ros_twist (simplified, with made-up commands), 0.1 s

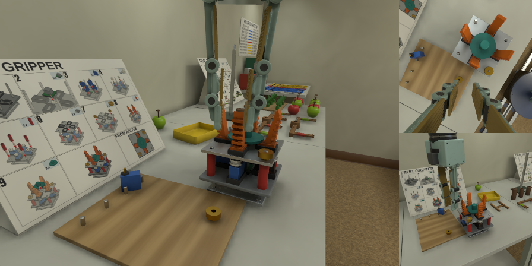R 715 -243 193, 1 0 -100, -100 6 -1, 34. Base. Camera 758 120 278, 3 -95 -31, -100 -3 2

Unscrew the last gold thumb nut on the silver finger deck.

twist: {linear: {x: -0.105, y: -0.057, z: 0.120}, angular: {x: 0.07, y: -0.04, z: -1.58}}
gripper: {position: 0.034}
cmd_vel: {linear: {x: 0.000, y: 0.000}, angular: {z: 0.00}}
